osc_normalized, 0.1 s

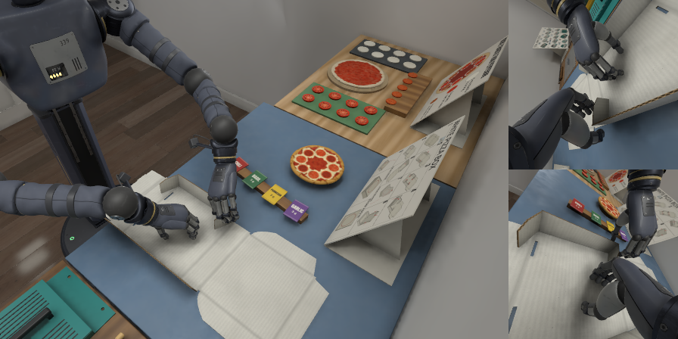R 626 -54 18, 0 0 -100, 40 92 0, 46, tips 15 16 125, 21 78 126, 4 78 125, -12 78 122, -28 80 109. L 700 75 55, 35 13 -93, -34 94 0, 38, tips 16 -22 124, 20 -74 125, 4 -75 125, -12 -75 122, -28 -77 109. Base. Camera 1118 -333 821, -44 54 -72, 75 66 3

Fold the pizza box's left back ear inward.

[0.000, 0.000, 0.000, 0.000, 0.000, 0.000, 0.33, 0.000, 0.000, 0.000, 0.000, 0.000, 0.000, 0.000, 0.000, 0.000, 0.000, 0.000, 0.000, 0.000, 0.000, 0.000, -0.026, 0.016, -0.001, -0.004, 0.017, -0.034, 1.00, 0.010, -0.082, -0.041, 0.000, 0.048, -0.016, 0.000, 0.029, -0.007, 0.000, 0.000, 0.000, 0.000, 0.006, 0.000, 0.000, 0.000, 0.000]
